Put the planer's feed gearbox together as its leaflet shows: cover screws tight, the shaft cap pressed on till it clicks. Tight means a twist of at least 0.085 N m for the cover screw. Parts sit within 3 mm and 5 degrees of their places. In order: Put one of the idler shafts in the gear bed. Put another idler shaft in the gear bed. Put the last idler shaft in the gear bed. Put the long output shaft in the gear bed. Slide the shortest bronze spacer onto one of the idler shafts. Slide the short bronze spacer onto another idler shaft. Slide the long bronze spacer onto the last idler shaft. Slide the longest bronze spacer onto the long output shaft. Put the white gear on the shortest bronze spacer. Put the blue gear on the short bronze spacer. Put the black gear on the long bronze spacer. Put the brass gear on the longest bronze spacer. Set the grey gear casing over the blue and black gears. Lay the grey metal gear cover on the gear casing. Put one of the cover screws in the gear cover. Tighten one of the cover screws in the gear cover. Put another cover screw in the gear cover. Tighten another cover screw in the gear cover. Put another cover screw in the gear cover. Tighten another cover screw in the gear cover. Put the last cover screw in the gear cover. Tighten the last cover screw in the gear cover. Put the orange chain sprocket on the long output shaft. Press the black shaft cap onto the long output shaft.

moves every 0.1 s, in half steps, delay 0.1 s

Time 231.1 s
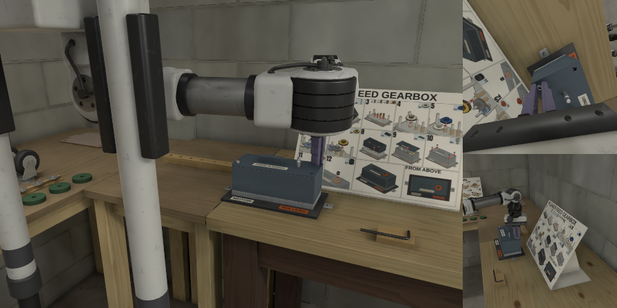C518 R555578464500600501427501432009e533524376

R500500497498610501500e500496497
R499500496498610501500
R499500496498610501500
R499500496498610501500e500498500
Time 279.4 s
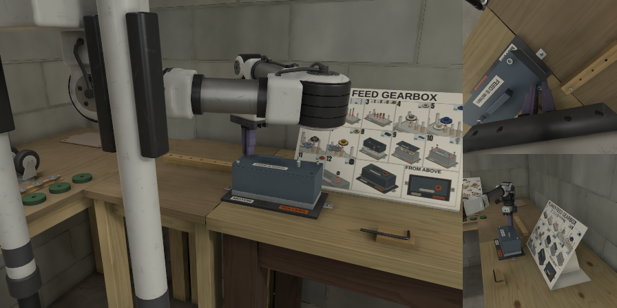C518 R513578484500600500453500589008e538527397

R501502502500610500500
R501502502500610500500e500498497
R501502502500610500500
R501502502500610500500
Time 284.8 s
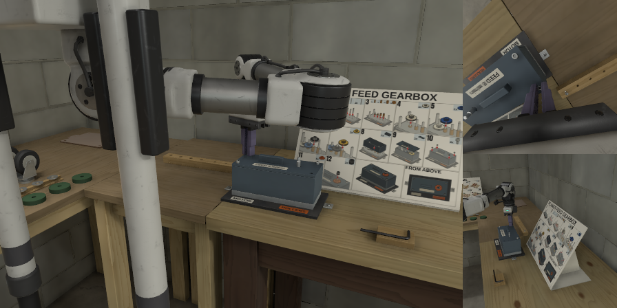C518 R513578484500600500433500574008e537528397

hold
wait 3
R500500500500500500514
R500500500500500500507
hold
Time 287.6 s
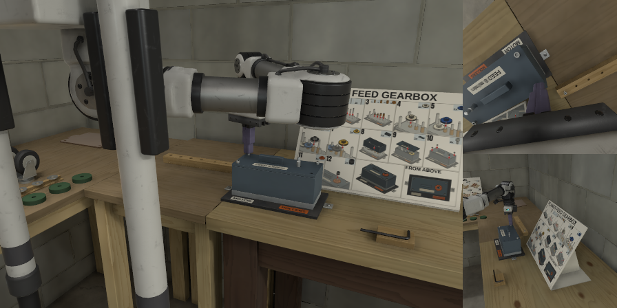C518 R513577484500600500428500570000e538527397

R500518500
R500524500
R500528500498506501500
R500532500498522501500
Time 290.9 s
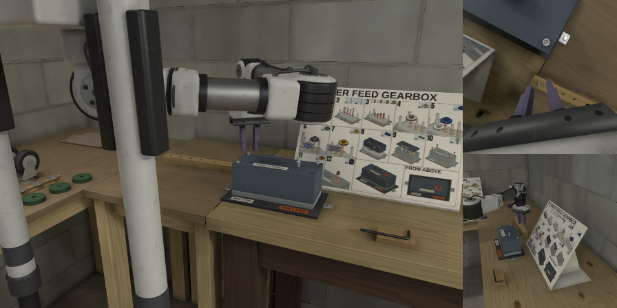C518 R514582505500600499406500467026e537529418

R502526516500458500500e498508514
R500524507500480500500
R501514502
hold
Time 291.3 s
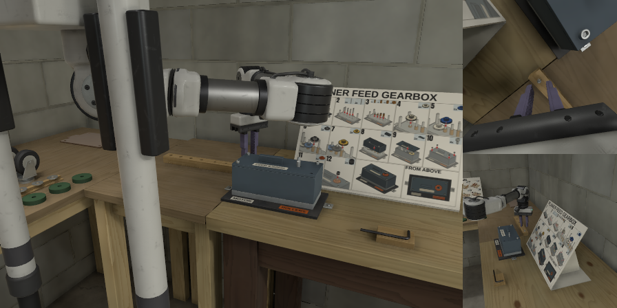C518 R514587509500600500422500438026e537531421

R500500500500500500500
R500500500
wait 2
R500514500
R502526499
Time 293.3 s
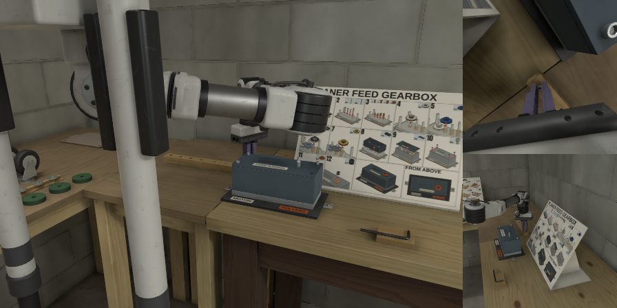C518 R514595509500600500422500437008e536536420

R502470499
R505446494500496500500e505464494
R508428484500488500500
R517424468500472500500
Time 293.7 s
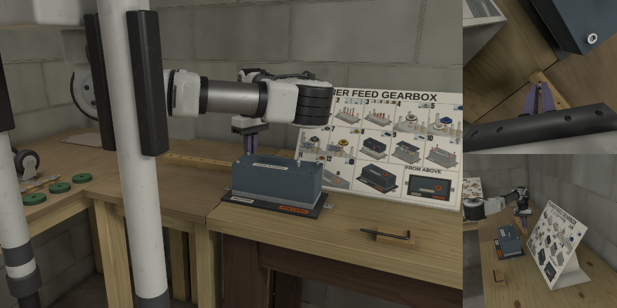C518 R515586508500600501424501435008e537532420

R527434451500458500500
R535456438500446500500
R537474432500440500500
R539482428497438500500e499490422
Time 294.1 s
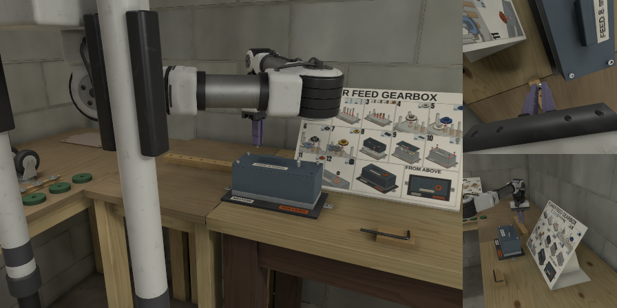C518 R521574496500600501450501414008e538526409

R541484426499438498500e494490423
R539486428500436500500e491494425
R539488428500436500500e488500428
R542486428500436500500e484498430
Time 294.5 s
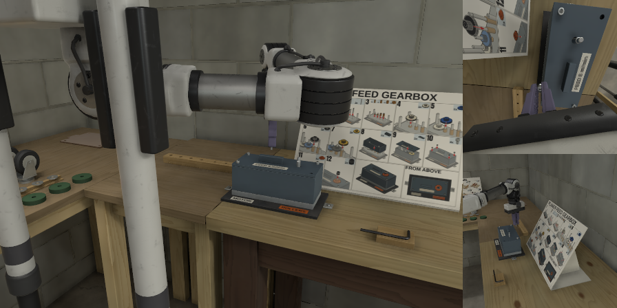C518 R530571480500600501495501400008e537524393

R541484426500436500500e481498432
R539484428499436498500e479496434
R539488428499438498500
R542488428500438500500e475496437
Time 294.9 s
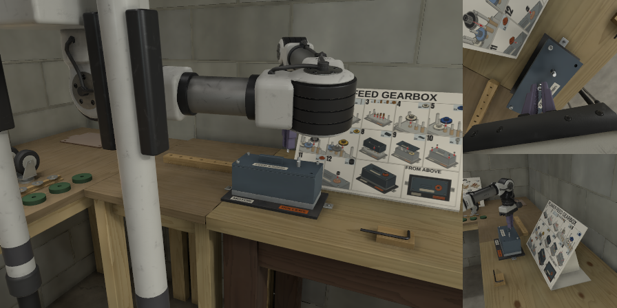C518 R538567465500600500541500409008e533524377

R540492429500438500500e469470433
R535504436500444500500e471476442
R529516447500454500500e477500457
R518526467500470500500
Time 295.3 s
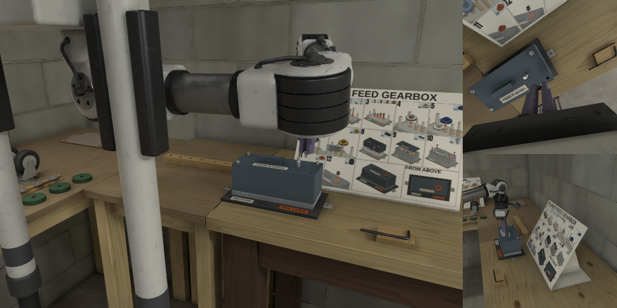C518 R546567450500600501575501434008e527521363

R510526486499486498500
R502516496
R500506500
R500502500
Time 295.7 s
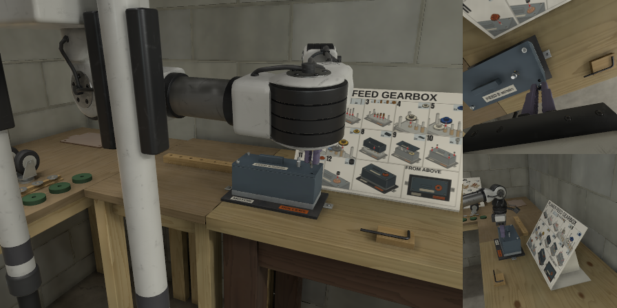C518 R548571447500600500582500442008e525523360

hold
hold
hold
R501510502
R503518505501498502500
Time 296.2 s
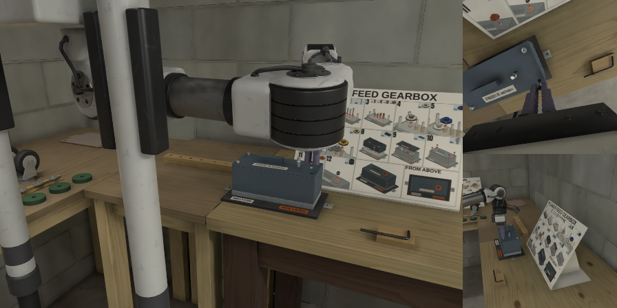C518 R548572447500600500581500442008e525524360

R503520505
R501516502
R500512500
R500508500
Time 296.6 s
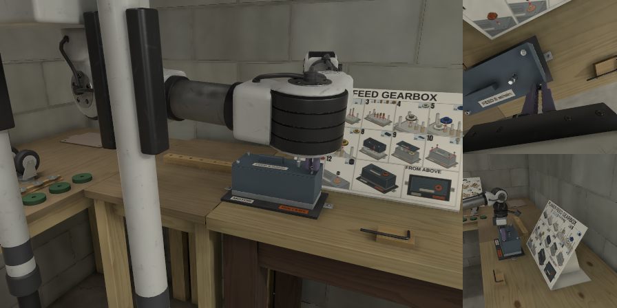C518 R549576447499600500582501443008e525526360

R500508500
R502506499
hold
R502504499
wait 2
R502504499499544498500e500498500
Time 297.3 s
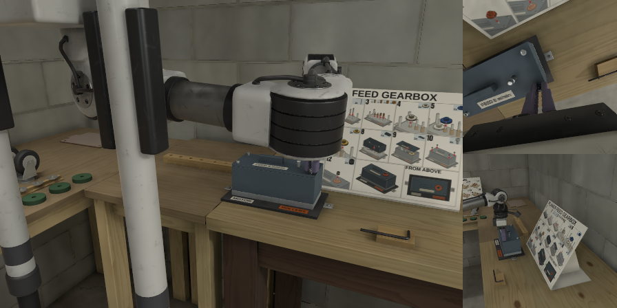C518 R548577448499600501582501443008e525527360

R502504499499590498500
R502504499498606501500e500500500
R502504499500608503500
R500504500498608501500e501498502
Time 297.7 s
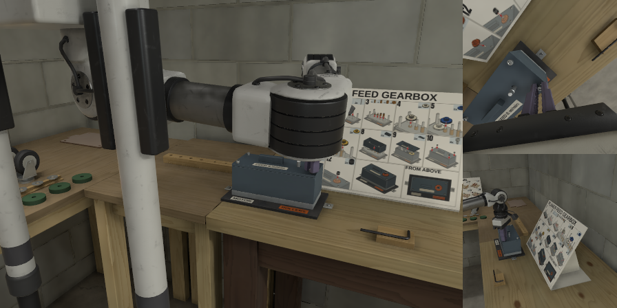C518 R548577448500600501543501410008e525527360

R500504500500608500500
R500504500500608500500e499502498
R501504502498608501500
R501504502498608501500e502498503
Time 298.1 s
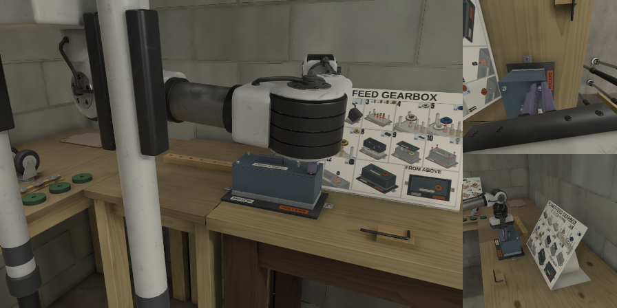C518 R549577447500600501465501406008e525527360

R501504502500608500500
R501504502500608500500
R502504503501608502500e500504500
R502504503501608502500
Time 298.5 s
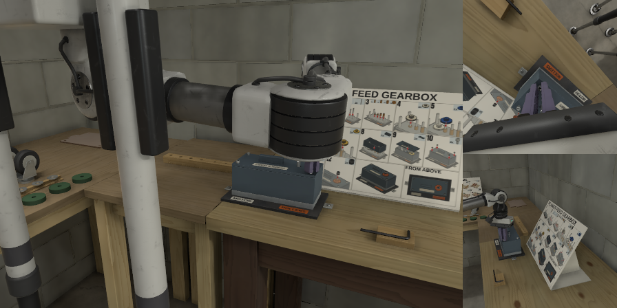C518 R548577447500600500409500459008e525527360

R502504503500608500500
R502504503500608500500e500502500
R502504503500608500500
R505504504500608500500e501502502
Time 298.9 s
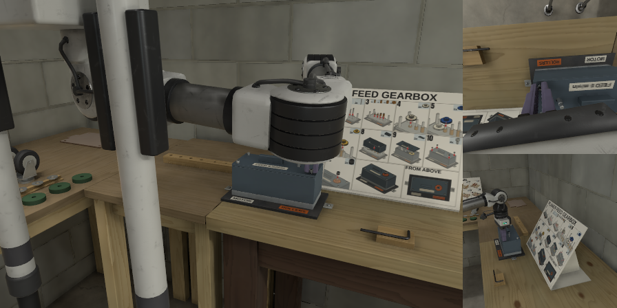C518 R548577447499600500407499537008e525528360

R505504504500608500500
R505504504502608499500e499500498
R505504504500608497500
R504504502499608498500
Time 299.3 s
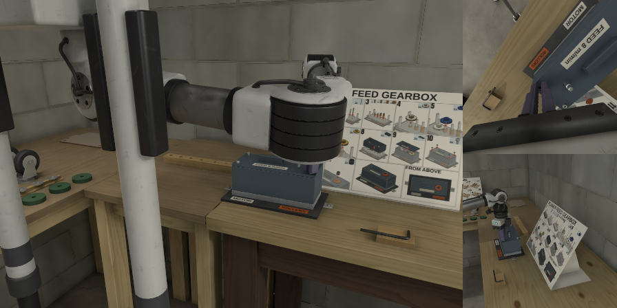C518 R548577447499600500461500592008e525528360

R506504501500608500500e499504498
R506502501502608499500
R506502501500608500500
R506502501500608500500e499506498
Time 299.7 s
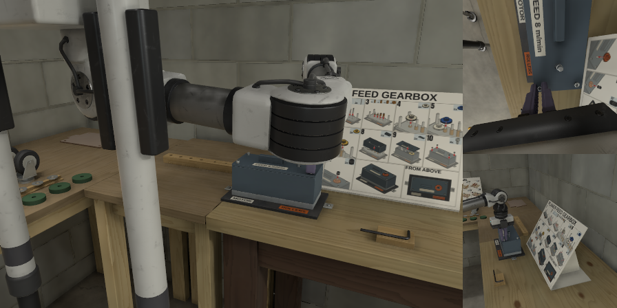C518 R548577447499600500539500592008e525529361

R504502499499608498500
R504502499499608498500e500498500
R504502499499602498515
R504502499500568500509
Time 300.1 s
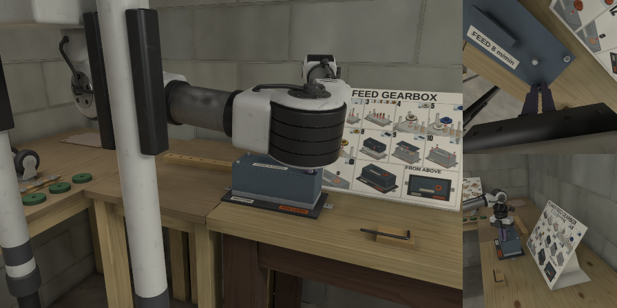C518 R548577448499600501593500537008e525529361

R504504499500530500500
R503506500499510498500
R498506501
R500504500500500500500
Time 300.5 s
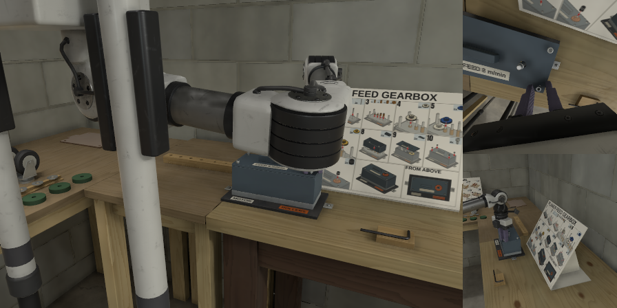C518 R549578448500600500600500505023e525530361

hold
hold
R499502498
hold
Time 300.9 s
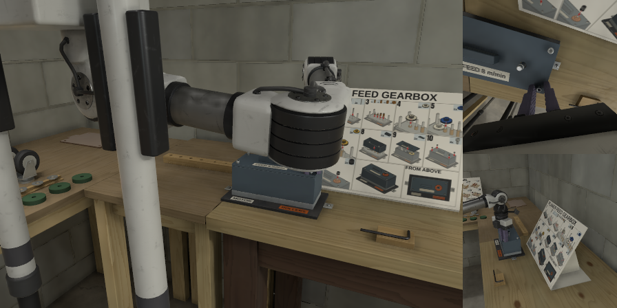C518 R549578448500600500600500506017e525530361

hold
R500500500
R500498500500492500500
R500498500500454500500
R500498500500414500500e501494502
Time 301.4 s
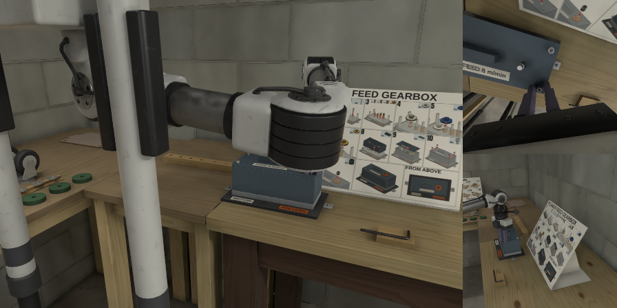C518 R549578447500600500600500508017e525531361

R500500500502394499500
R500500500502390499500e500492500
R500500500500390500500
R500500500499390498500e502490503
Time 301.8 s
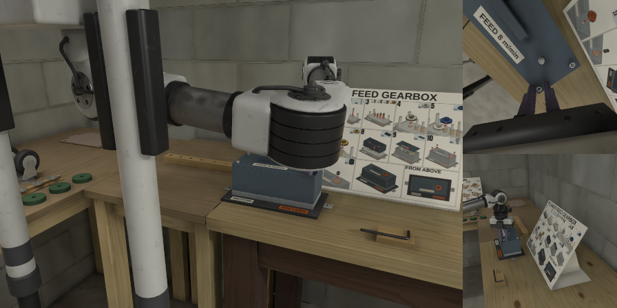C518 R549578447500600501570500572017e525530360

R500500500502390499500
R500498500502390499500
R500500500502390499500e500492500
R501500502500390500500
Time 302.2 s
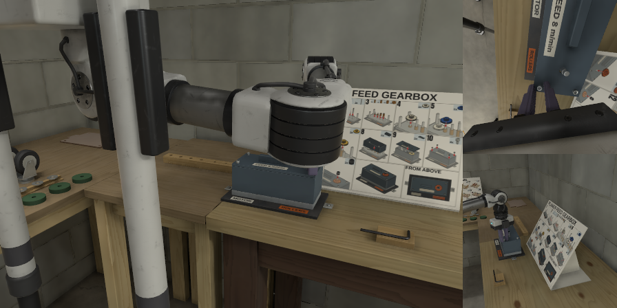C518 R549578447500600501495499600017e525529360

R500500500499390498500
R500500500502390499500e499500498
R500500500502390499500
R500500500499390498500e501496502
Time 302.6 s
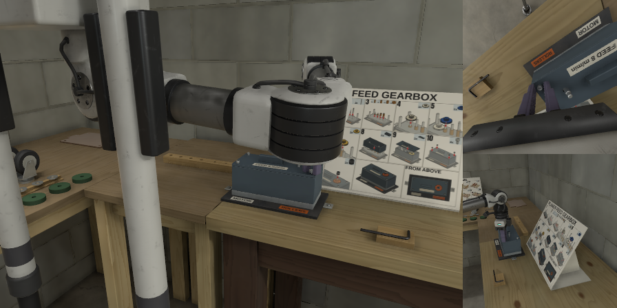C518 R549578448500600501423499564017e525528360

R500500500499388498500
R500500500500388500500e501496502
R500500500502390499500
R500500500502390499500e500494500
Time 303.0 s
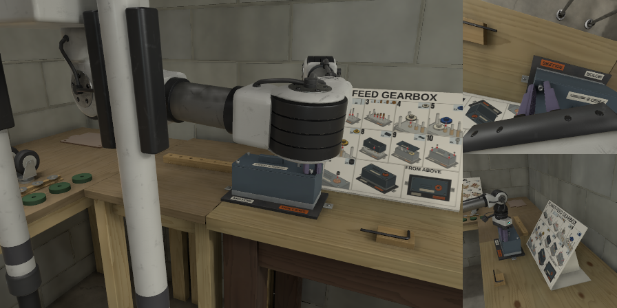C518 R549578448500600500401500487017e525528361

R500500500500390500500
R500500500499390498500
R500500500502390499500e499498498
R500500500502390499500
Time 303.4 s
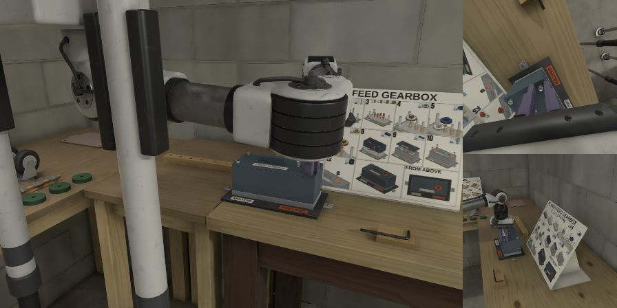C518 R549578448500600500442500418017e525527361

R502500499502390499500e499498498
R500500500502390499500
R500500500499390498500e501494502
R500500500499390498500
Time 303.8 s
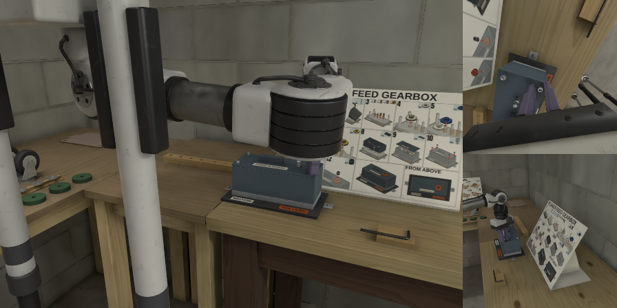C518 R549578447500600501521501402017e525527360

R500500500502390499500
R500502500502396499483e499500498
R500500500500432500500
R500500500500470500500
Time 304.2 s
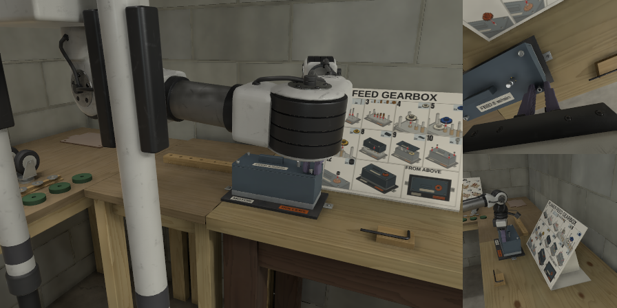C518 R549578447500600500585500447017e525527360

R500500500
R500500500500498500500
R502500499
hold
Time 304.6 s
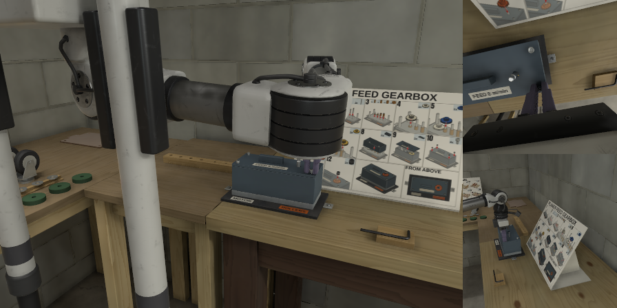C518 R548578448500600500592501460009e525527360

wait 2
R502500499500546500500
R502500499500592500500e500496500
R502500499498610501500
R502500499498610501500
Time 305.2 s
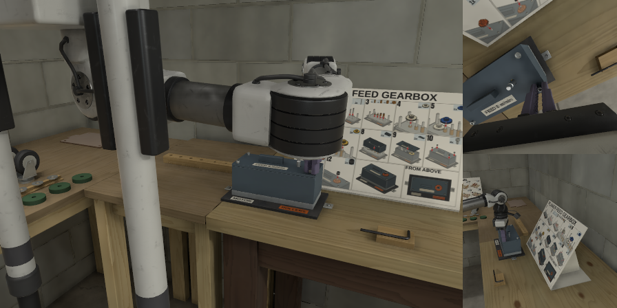C518 R548578448500600501566501425009e525527360

R502500499498610501500e500502500
R500500500500610500500
R500500500500610500500e499500498
R500500500498610501500
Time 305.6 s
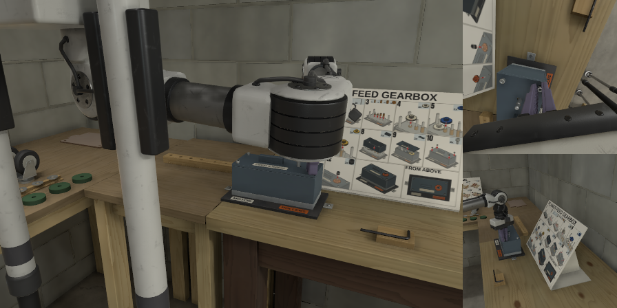C518 R549578447500600501490501401009e525527360

R501500502498612501500e502498503
R501500502500612500500
R501500502500610500500e500500500
R501500502501610502500
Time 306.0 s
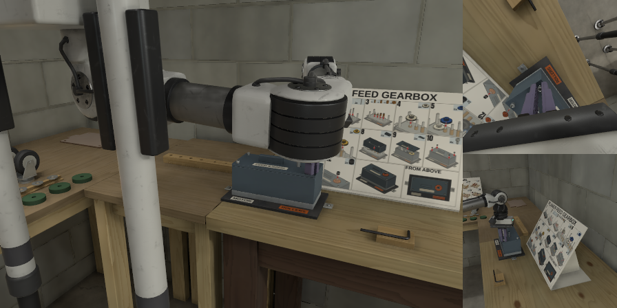C518 R548578447500600500420500440009e525528360

R502500503500610500500e501500502
R502500503500610500500
R502500503500610500500e501500502
R503500505500610500500
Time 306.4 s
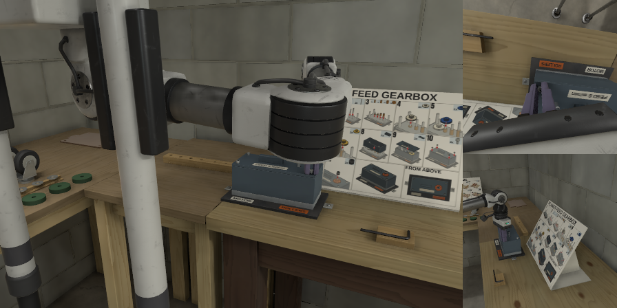C518 R548578447500600500402500518009e525528360

R503500505500610500500e501502502
R505500504502610499500
R505500504502612499500e499502498
R505500504502612499500
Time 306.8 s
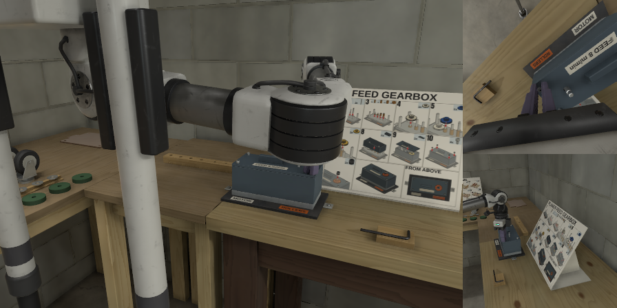C518 R548578447499600500446500584009e525529361

R505500504502610499500e500498500
R507500503500610500500
R506500501500610500500
R506500501499610498500e500500500
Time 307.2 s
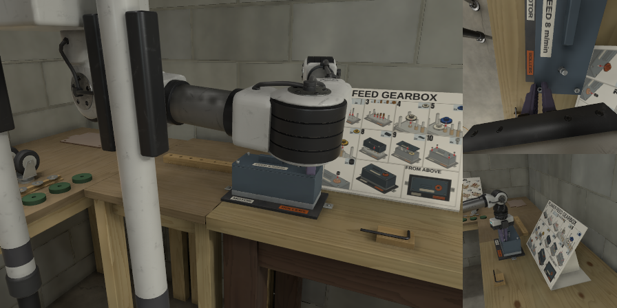C518 R548578447498600500526500597009e525529361

R506500501499612498500
R506500501499612498500
R504500499499610498500e499504498
R504500499500604500515
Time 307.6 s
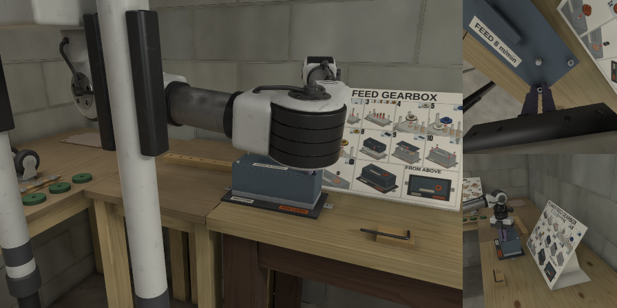C518 R548578448499600500589501546009e525530361

R504500499500568500508
R504500499499522498500
R502500499499464498500e500490497
R500500500502416499500
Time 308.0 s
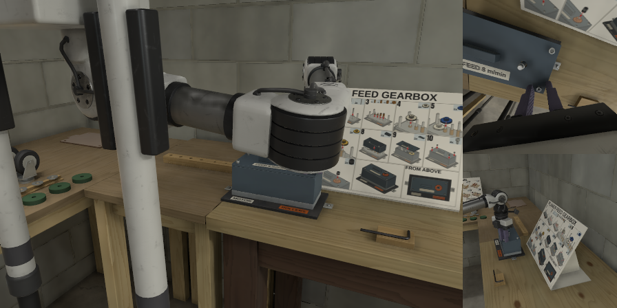C518 R549578448500600500599500512024e525531361

R500500500502394499500e500492500
R500500500500390500500
R499500498499390498500
R500500500502390499500e499498498
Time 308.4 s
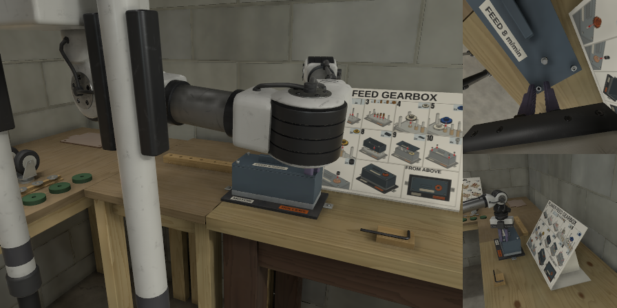C518 R549578447500600500563500578017e525529361

R500500500502390499500
R500500500500390500500e501496502
R500500500500390500500
R500498500502390499500e500492500
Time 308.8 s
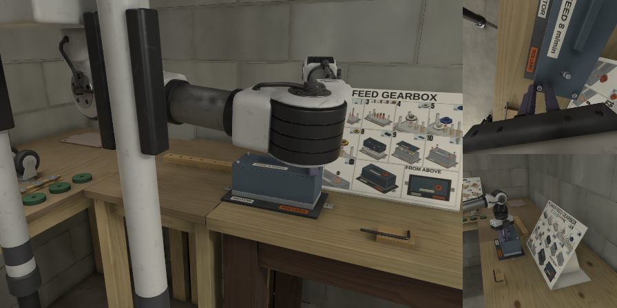C518 R549578447500600500485500599017e525529360

R500498500502390499500
R500500500499390498500
R500500500499390498500e502492503
R500500500502390499500
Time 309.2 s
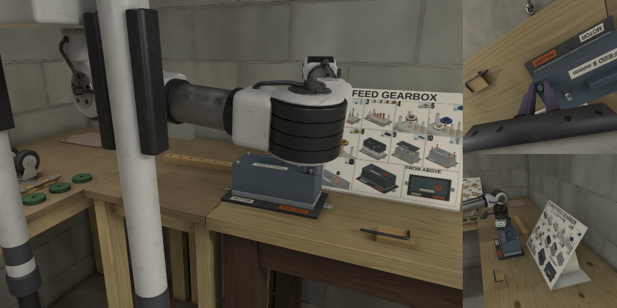C518 R549578448500600500417500556017e525529360

R500500500502390499500
R500500500500390500500e501498502
R500500500499390498500
R500500500500390497500e500492500
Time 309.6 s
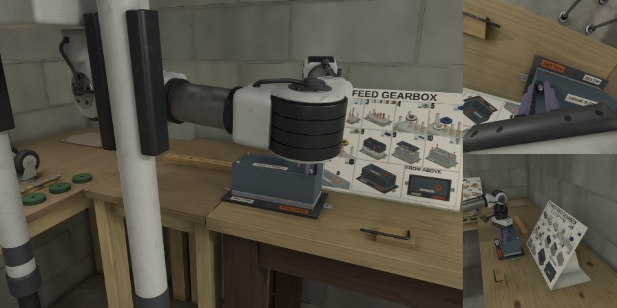C518 R549578448499600500402499478017e525528360

R500500500502390499500
R500500500500390500500
R500500500500390500500e501494502
R500500500502390499500
